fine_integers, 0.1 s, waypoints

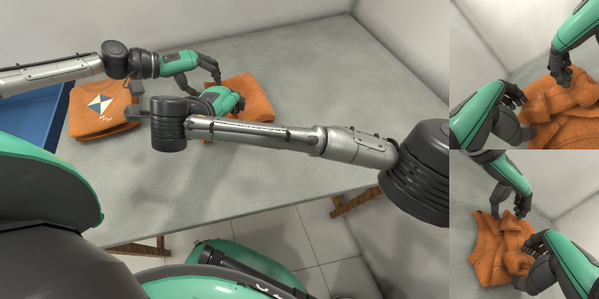R 428 185 846, 24 -12 -96, 97 11 23, 50, tips 15 14 124, 21 79 125, 4 79 125, -12 77 121, -27 79 110. L 521 274 845, 26 -38 -89, -65 61 -45, 49, tips 15 -15 124, 21 -79 125, 4 -78 125, -13 -77 122, -28 -80 109. Base. Head 24 49. Camera 167 32 1218, 43 27 -86, 40 -91 -8
42771,18549,84597,19379,21269,1015,4964,1523,1419,12419,2107,7911,12548,401,7856,12508,-1230,7743,12135,-2734,7915,10956,52082,27367,84478,-11526,27268,-7101,4899,1484,-1456,12414,2101,-7887,12509,432,-7825,12504,-1281,-7742,12155,-2777,-7995,10937,0,0,0,4220,8510

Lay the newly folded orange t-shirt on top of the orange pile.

42967,18460,84739,19887,21489,1116,4757,1524,1590,12428,2091,7837,12577,392,7752,12490,-1216,7798,12121,-2703,7982,10945,52114,27319,84553,-11770,27741,-5985,4682,1495,-1600,12417,2086,-7766,12533,454,-7881,12498,-1275,-7798,12138,-2716,-8067,10930,-1,20,0,4091,8511
